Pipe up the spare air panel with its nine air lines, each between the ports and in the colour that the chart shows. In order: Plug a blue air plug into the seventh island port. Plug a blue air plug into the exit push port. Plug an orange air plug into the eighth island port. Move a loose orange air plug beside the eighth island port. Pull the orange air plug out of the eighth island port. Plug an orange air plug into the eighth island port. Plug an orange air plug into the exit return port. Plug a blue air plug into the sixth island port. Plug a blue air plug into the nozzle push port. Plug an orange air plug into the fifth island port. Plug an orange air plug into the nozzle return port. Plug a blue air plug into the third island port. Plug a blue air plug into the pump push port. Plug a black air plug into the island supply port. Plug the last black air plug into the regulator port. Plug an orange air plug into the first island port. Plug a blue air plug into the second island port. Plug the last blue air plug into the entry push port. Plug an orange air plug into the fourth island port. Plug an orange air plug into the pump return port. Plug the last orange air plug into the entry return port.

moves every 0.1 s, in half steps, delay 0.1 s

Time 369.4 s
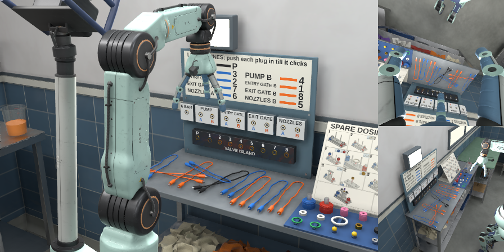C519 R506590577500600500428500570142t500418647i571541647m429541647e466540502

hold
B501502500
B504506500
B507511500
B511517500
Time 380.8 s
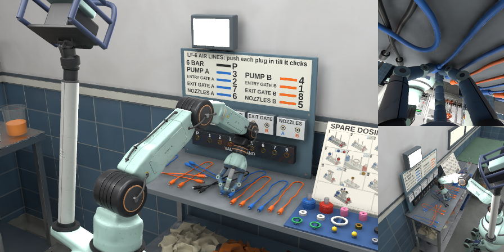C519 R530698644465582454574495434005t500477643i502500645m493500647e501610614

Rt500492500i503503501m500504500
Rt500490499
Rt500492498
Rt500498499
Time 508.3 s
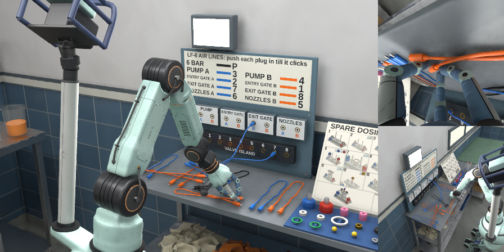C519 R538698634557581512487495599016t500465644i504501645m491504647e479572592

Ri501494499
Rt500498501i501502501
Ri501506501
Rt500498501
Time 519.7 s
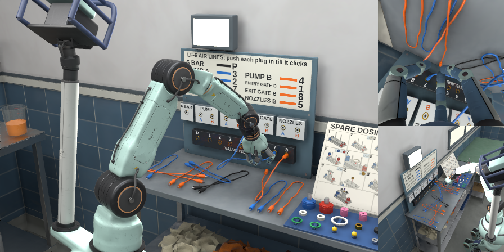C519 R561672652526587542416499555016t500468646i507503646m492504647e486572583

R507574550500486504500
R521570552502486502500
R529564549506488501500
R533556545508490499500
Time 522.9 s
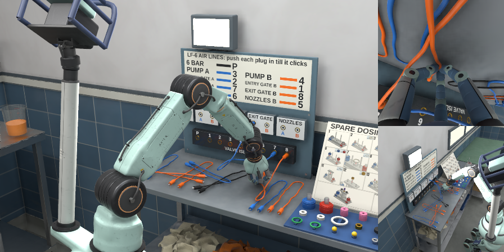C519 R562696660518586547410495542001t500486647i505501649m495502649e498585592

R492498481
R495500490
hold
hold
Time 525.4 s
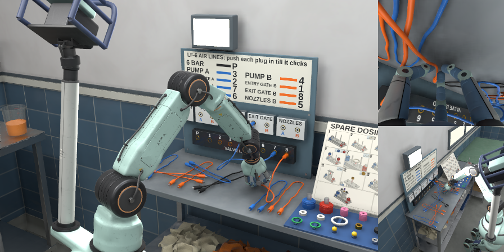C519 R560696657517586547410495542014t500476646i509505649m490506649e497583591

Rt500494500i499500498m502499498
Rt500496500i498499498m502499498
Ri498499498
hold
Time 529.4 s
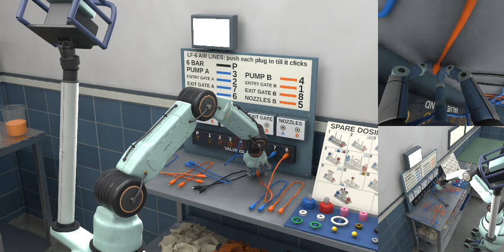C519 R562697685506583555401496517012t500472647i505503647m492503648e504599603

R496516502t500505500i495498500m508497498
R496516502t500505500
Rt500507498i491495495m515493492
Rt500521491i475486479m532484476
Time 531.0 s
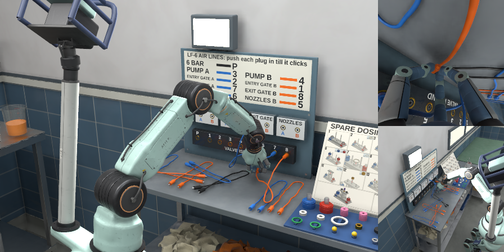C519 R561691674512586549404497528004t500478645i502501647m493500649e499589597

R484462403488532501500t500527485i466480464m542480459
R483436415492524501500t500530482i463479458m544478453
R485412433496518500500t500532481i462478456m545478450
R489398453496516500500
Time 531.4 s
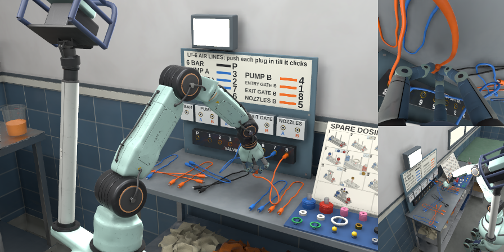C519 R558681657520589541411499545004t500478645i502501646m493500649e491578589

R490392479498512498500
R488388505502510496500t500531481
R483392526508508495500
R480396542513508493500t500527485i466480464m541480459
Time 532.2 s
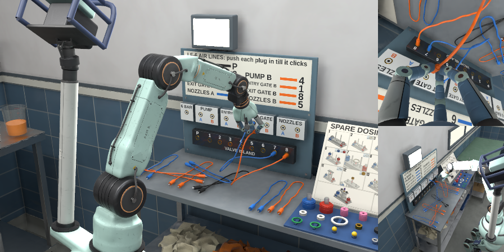C519 R557645669530585544417501556005t500478645i502501647m493500649e478567581

R543508568t500527485i465480464m542480459
R527504544t500530482i463479458m544478453
R514502521i464479459m544479454
R505502508t500527486i466480465m541480460
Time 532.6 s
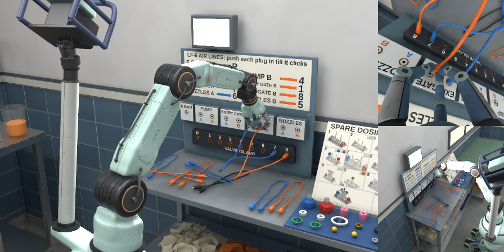C519 R566646681530585544417500555004t500478645i502501647m493500649e487578593

Rt500522489i470483472m537482467
hold
hold
hold
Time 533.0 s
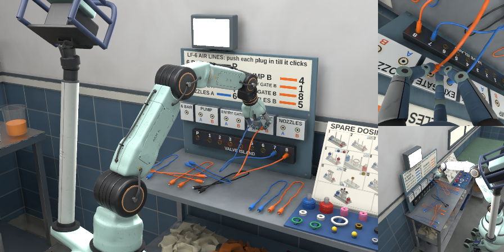C519 R566646682530584544417500555005t500478645i502501647m493500649e488578593

hold
hold
hold
hold
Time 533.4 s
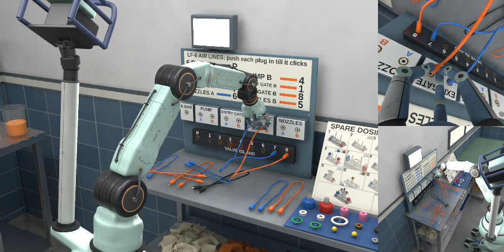C519 R566646682530584544417500555005t500478645i502501647m493500649e488578593

hold
hold
hold
hold
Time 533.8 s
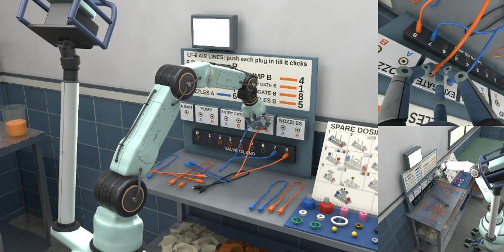C519 R566646682530584544417500555005t500478645i502501647m493500649e488578593

hold
hold
R504498504498496502500
R509496507498494502500
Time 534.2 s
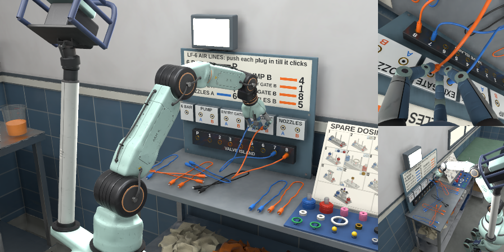C519 R566646682529585544416500555005t500478645i502501647m493500649e489579594

R509498511
R507500511500498500500
R507500511
R507500509
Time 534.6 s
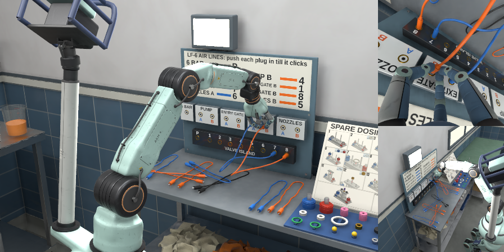C519 R568646684528585544415500553005t500478645i502501647m493500649e490581595

R507502509
R507502511t500526486i467481466m540480461
Rt500529484i464479461m543479456
Rt500531481i462478455m545478450
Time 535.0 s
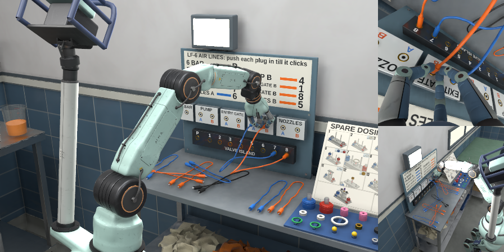C519 R569646685528585544415500553004t500478645i502501647m493500649e491583597

hold
Rt500531481
hold
hold
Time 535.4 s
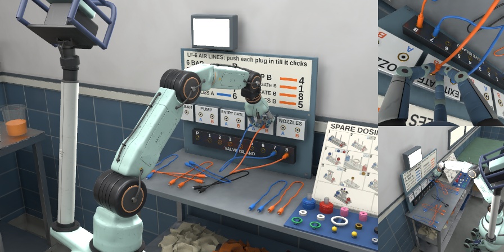C519 R569646685528585544415500553004t500479644i502501647m493500649e491583597

R507502507502498500500
R509502509504498498500
R509502509
R507502509
R507502509
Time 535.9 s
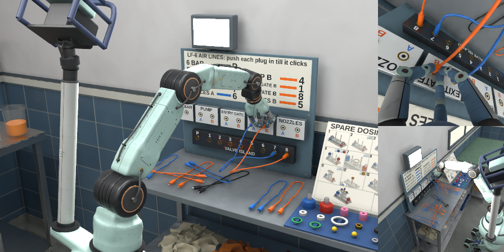C519 R569646686528584546415500552004t500479644i502501647m493501649e492583597

R509502511
hold
Rt500530482i461478455
R504506504t500525485i461479457m543478453
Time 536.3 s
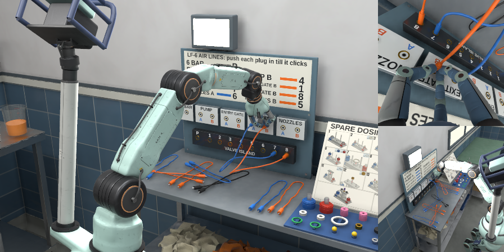C519 R569645687528584546415500552001t500483643i503500647m494500649e492583597

R502506498i461479456m543478452
R500504496t500526484i461478455m544478451
R497504494
hold
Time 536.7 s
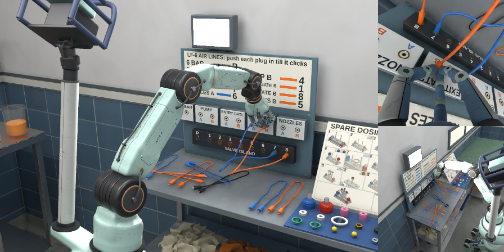C519 R569645686528584546414500552001t500483643i503501647m494500649e491582596

R499504494500500502500
hold
hold
Rt500510494i473485474m533485471
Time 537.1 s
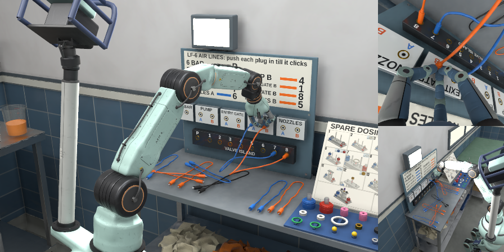C519 R569645686528584547414500551001t500483643i503501647m494500649e491582596

Rt500482500i503502499m498505499
Rt500484499
Rt500483498m500505498
Rt500492501
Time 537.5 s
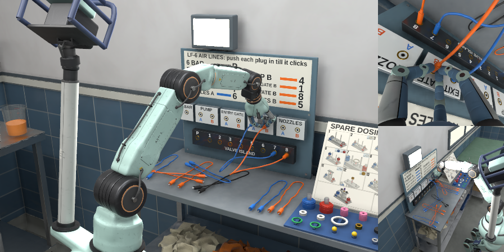C519 R569646686528584547414500551014t500469642i504503646m491503648e491582596

Rt500501503i502500500
Rt500505503i502499499
Rt500506502i503499499
Ri502498499
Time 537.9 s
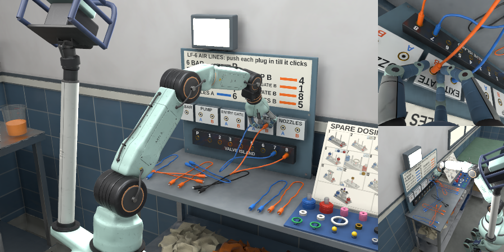C519 R569646686528584546414499552016t500468644i506504645m491504647e491582596

Ri501497500
Rt500501500i499496500
Ri498496501
R500498498i496496501
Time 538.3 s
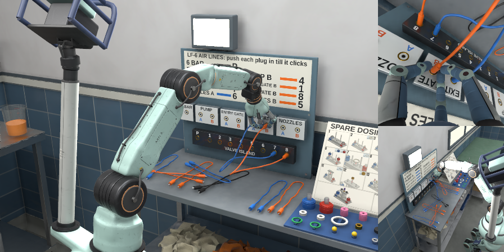C519 R569646686528584546414499552014t500471645i507503645m492504647e491582596

R495488490i496497500
R486474479500502502500i495498499
R474466460499516510500t500499501i497500498
R464464443496532521500t500498501i500502498
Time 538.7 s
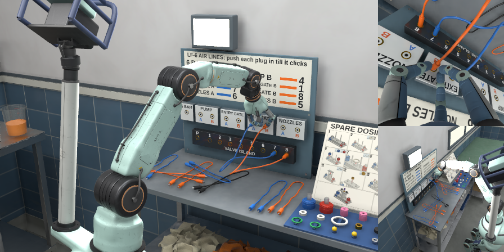C519 R566641681527585545417497556012t500471645i504501647m491504647e488578592

R465476437495544531500
R472490439494554537500t500498501i501502499
R480506442492562537500
R486520445490566535500
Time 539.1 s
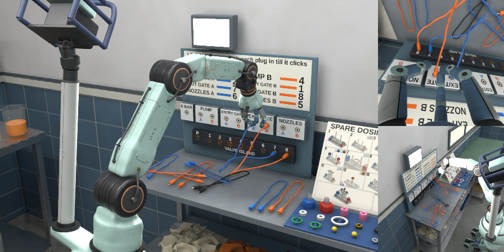C519 R559638669521591534442484580015t500469646i506502645m492504647e485573588

R491526449489566531500
R495530452487568529500
R497532454485568528500
R497534454482570524500
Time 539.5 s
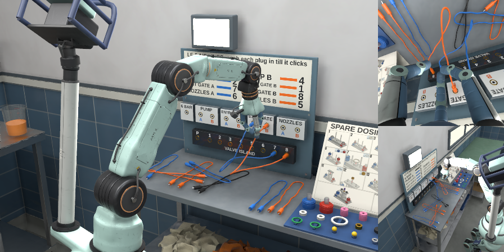C519 R557645656511598516498484599016t500468646i506503645m492504647e487575589

R498536456482572520500
R500538458482572518500
R500536458479570514500
R499538456477570512500
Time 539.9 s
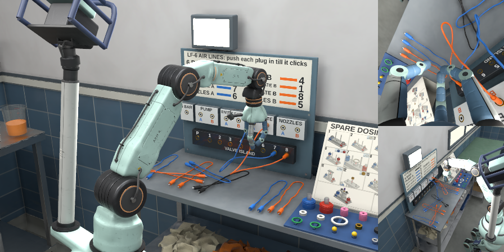C519 R557653646501600499550501586016t500468646i506503645m492504647e491579591

R499538456475572509500
R499540454472572505500
R497540454472570501500
R497540454472568499500
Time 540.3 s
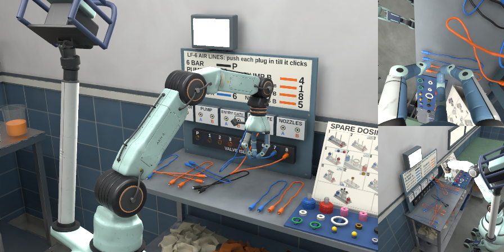C519 R556661636491598481587517547016t500468646i506503645m492504647e496584594

R497542454469568495500
R497544452467568493500
R495546450467566491500
R493548450467562487500
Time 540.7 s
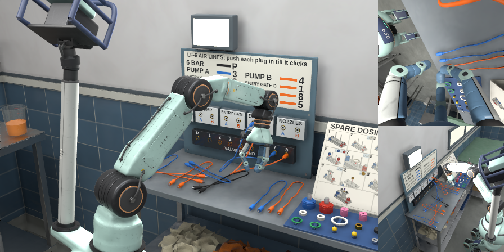C519 R555670625481592466598518495016t500468646i506503645m492504647e501590595

R493552450464560486500
R491558453464556486500
R494566462468546485500
R495572474476534486500
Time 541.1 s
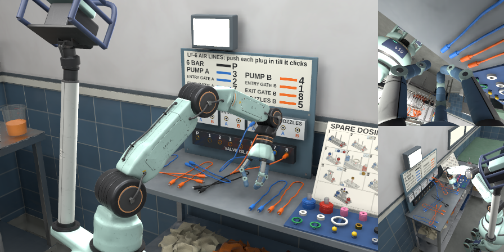C519 R553683615474584452588501453016t500468646i506503645m492504647e506596598

R497560486487518491500
R500538496496506498500
R500518500
hold
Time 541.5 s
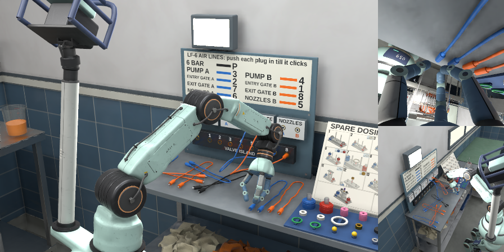C519 R553692613472582449584495446016t500468646i506503645m492504647e509601599

hold
R503502510
R508506515500498498500
R505512512
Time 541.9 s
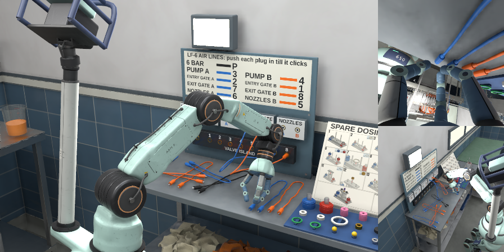C519 R554693615473582449584495446016t500468646i506503645m492504647e509603600

R502514504
R500516500
R498518500
R498522502
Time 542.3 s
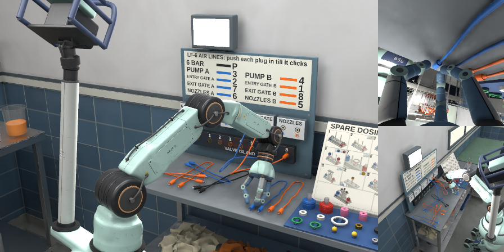C519 R554696615473582449584494447016t500468646i506503645m492504647e510605601

R498522502
R498514500
Rt500498501
Rt500497502
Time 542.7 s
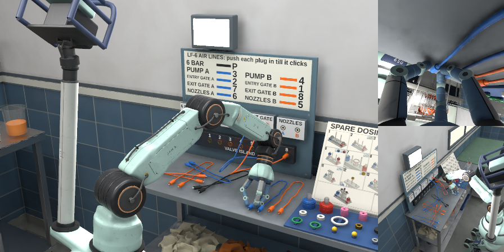C519 R553698615473582449584495447014t500470645i506503645m492504647e510606602

Rt500496503i499500501
Rt500495503
Rt500503501i498499502m505498500
Rt500504501i498499501
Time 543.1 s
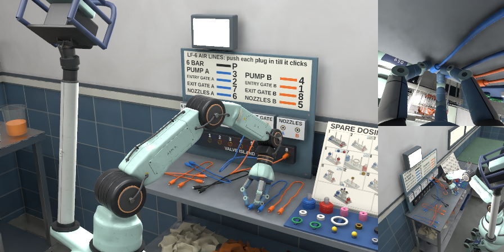C519 R553698616472582450584496447014t500470646i505503646m492504647e510606601

Rt500505500
Rt500505500
Rt500506500
hold
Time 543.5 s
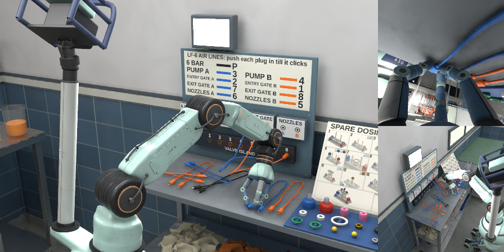C519 R553698616472582450584496447011t500473647i504503647m492504649e510606602

Rt500506500
Rt500506500
Rt500508497i491495494m513493492
Rt500521490i475486480m529484478
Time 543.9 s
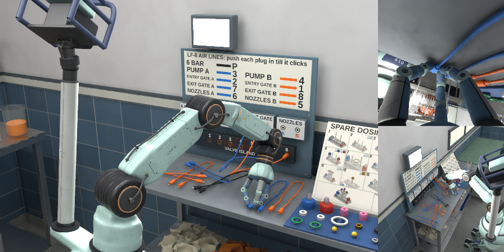C519 R553698616472582450584496446009t500475647i505502647m493503649e510606602

Rt500532481i464479462m539478460
Rt500533479i462479457m541478454
Rt500532480m541479455
R502506498
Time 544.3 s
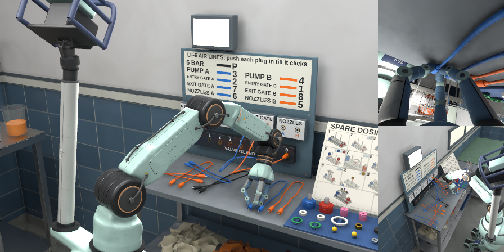C519 R553698616472582450584496447004t500479645i503502646m494501647e510606602

R502488500500500498500
R500466502500496500500
R495444507500472502500t500528484i464479462m539480459
R491432513500446502500t500523488i469482471m534483468
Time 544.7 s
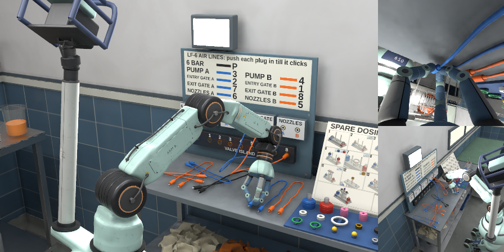C519 R553693616474582449586496450004t500479645i503502646m494501647e509604601

R488430517498430502500t500521489i471483473m533484471
R484436516498422502500
R482442516498420502500t500522489
R478442516498418502500
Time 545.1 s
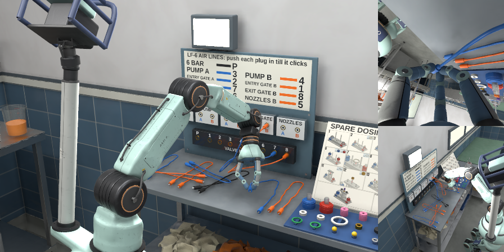C519 R551678619507581442600497509005t500479645i503502646m494501647e494587600

R474446525498418504500
R471448535498422504500t500525487i467481468m536482466
R469450547498424502500t500528484i465480463m539480461
R470454557500424502500t500531481i462478457m541479455
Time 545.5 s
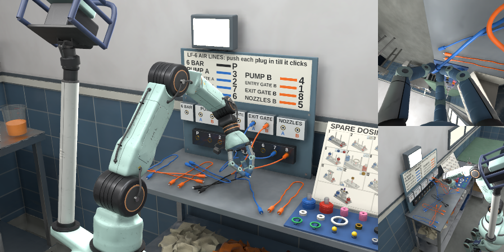C519 R546668625534581453582499558005t500479645i503502646m494501647e482576595

R472460561500426502500
R476464561500426502500
R482472558500424504500
R490480555500422504500
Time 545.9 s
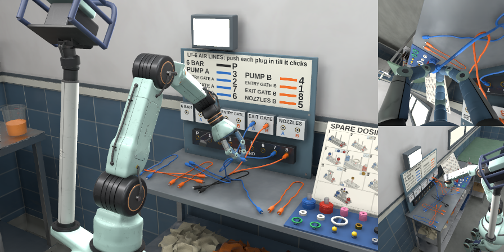C519 R541659639553582478538500593004t500479645i503502646m494501647e472568588

R499494548502422502500
R506502540502422500500
R511508533500426500500
R513512531500430502500
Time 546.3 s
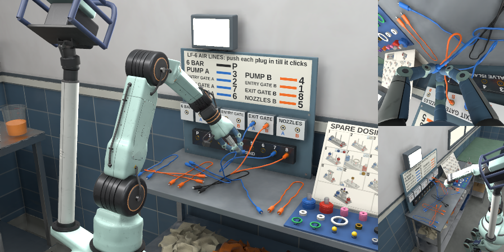C519 R542658651555582515474501596004t500479645i503502646m494501647e468563579

R515514527500440502500
R514512523502448500500
R514512521502456500500t500528483i464479461m539480459
R514512517500464500500t500529483i464479460m540480458
